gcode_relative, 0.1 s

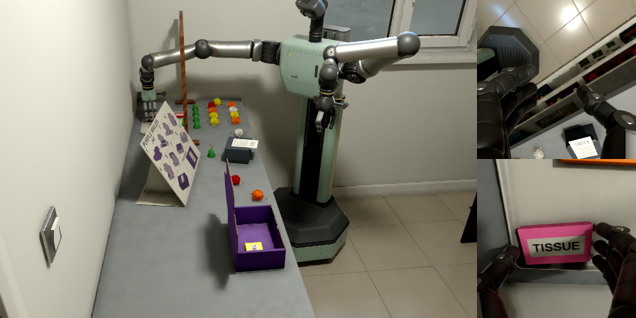R 481 -728 30, 0 0 -100, 67 75 0, 93, tips 0 -56 145, 23 54 147, 0 54 147, -23 54 147. L 412 238 197, 0 1 -100, 100 0 0, 49, tips 0 34 145, 23 -33 146, 0 -32 146, -23 -32 146. Base. Camera 2005 892 981, -72 -49 -49, -57 82 1

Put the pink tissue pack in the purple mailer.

T1 G91 G1 X0.1 Y0.1 Z-2.4 A0.0 B0.0 C0.0 S93.3
T2 G91 G1 X0.0 Y0.0 Z0.0 A0.0 B0.0 C0.0 S49.0
